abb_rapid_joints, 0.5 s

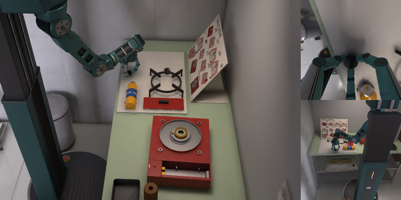R joints -46 22 74 40 -96 93, 321 354 31, 0 0 -100, 74 -67 0, 29, tips 0 -22 152, 19 11 152, -21 12 152. Torso joints 737. Base. Camera 474 -1227 1370, -2 71 -70, 100 3 1
MoveAbsJ [-46.2,21.9,74.3,40.2,-95.8,92.9], vmax, fine, tool0;
g_MoveTo 29.3;
Set_thumb [0.0,-22.4,151.7];
Set_index [19.5,11.2,151.6];
Set_middle [-20.8,12.0,151.9];
Set_torso [737.0];
Set_base [0.0,0.0,0.0];

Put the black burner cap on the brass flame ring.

MoveAbsJ [-44.0,20.4,83.4,40.1,-102.0,90.4], vmax, fine, tool0;
g_MoveTo 14.4;
Set_thumb [0.0,-12.7,147.9];
Set_index [7.6,4.3,146.6];
Set_middle [-7.4,4.1,145.9];
